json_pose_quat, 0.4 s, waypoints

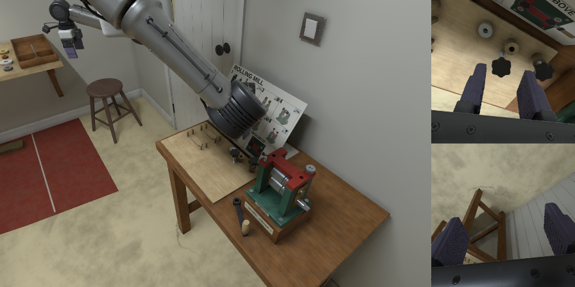R 391 -400 288, 0 0 -100, 0 -100 0, 94. L -297 86 139, 0 0 -100, -74 68 0, 41. Base. Camera -116 827 767, -9 -73 -67, -99 11 0
{"right": {"position": [0.391, -0.400, 0.288], "rotation": [0.000, -1.000, 0.000, 0.000], "gripper": 0.094}, "left": {"position": [-0.297, 0.086, 0.139], "rotation": [0.001, 0.402, -0.916, 0.001], "gripper": 0.041}, "base": [0.000, 0.000, 0.000]}

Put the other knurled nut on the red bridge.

{"right": {"position": [0.392, -0.400, 0.289]}, "left": {"position": [-0.281, 0.049, 0.052], "rotation": [-0.001, 0.497, -0.868, -0.001]}}
